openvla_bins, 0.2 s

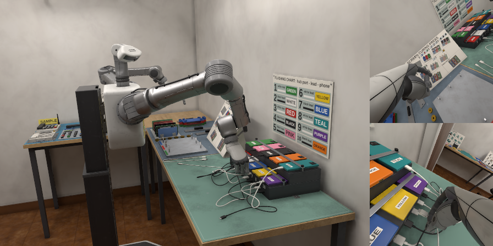R 259 227 1359, 16 90 41, 23 37 -90, 0, tips 19 45 123, 19 59 124, 7 48 69, -11 47 60. L -70 -127 1979, 5 97 24, -100 5 1, 0, tips 27 -86 102, 31 -119 131, 6 -43 70, -10 -41 63. Base. Camera 633, -5 -97 -24

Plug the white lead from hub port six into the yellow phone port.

133 130 130 128 128 128 0 128 128 128 128 128 128 128 128 128 128 128 128 128 128 128 128 128 128 0 128 128 128 128 128 128 128 128 128 128 128 128 128 128 128
